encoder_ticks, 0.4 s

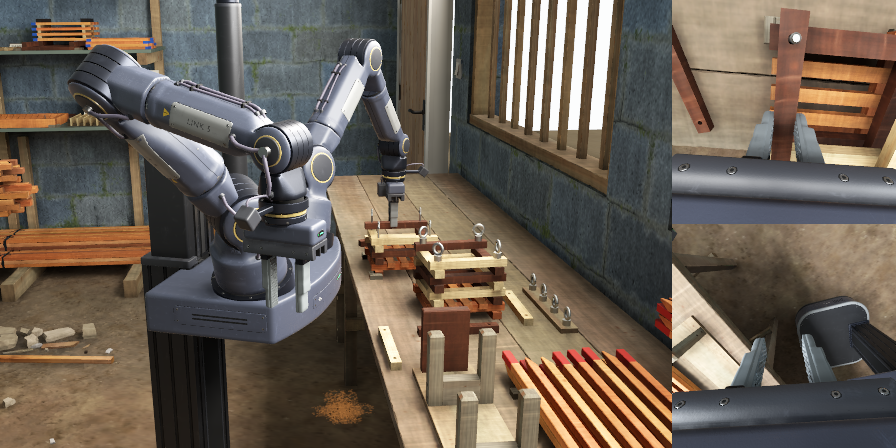R joints -43 -28 -66 113 -46 76 88, 240 -465 283, 0 0 -100, -99 16 0, 38. L joints 58 26 -17 98 2 38 -54, 194 609 113, 0 0 -100, 33 -94 0, 21. Torso joints 569. Base. Camera 569 -1402 670, -25 93 -27, 97 26 -1
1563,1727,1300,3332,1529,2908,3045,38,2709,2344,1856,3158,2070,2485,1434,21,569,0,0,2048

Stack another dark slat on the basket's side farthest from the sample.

1563,1727,1300,3332,1528,2908,3045,38,2713,2351,1859,3160,2074,2472,1430,38,569,0,0,2048
